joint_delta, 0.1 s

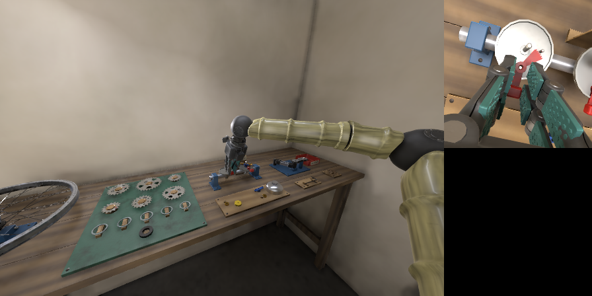R joints 126 48 70 108 101 76 45, 757 -195 109, 34 8 -94, 21 -98 -1, 17. Torso joints 397. Base. Head -12 19. Camera 141 -20 437, 92 -20 -33, -21 -98 0

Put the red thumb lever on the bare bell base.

R497500498502497496501494 B500500500 E501500
